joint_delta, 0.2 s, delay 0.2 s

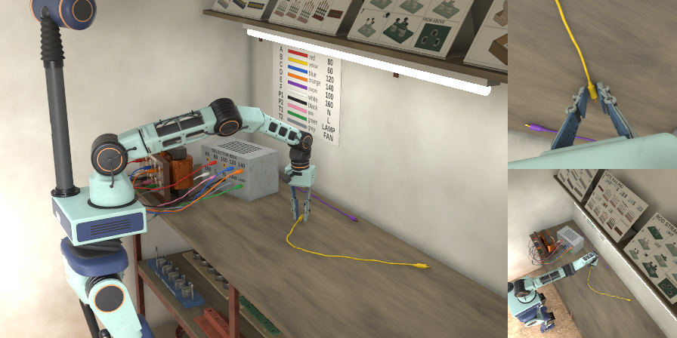R joints 15 72 36 56 -37 59 -22, 706 20 22, 6 5 -100, -63 78 0, 24. Torso joints 423. Base. Camera -509 -1988 966, 43 84 -31, 89 -46 -1

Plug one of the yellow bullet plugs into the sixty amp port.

R500502500498500500499489 B500500500
